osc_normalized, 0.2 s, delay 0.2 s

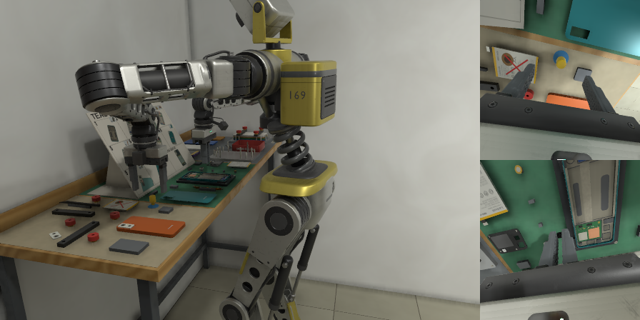R 348 -78 56, 0 0 -100, -20 98 0, 8. L 313 256 64, 0 0 -100, -98 -21 0, 80. Base. Camera -411 991 410, 48 -84 -27, -87 -49 -3

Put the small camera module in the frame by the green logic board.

[0.008, 0.181, -0.050, 0.000, 0.000, 0.000, 0.85, 0.000, 0.000, 0.000, 0.000, 0.000, 0.000, -0.46, 0.000, 0.000, 0.000]
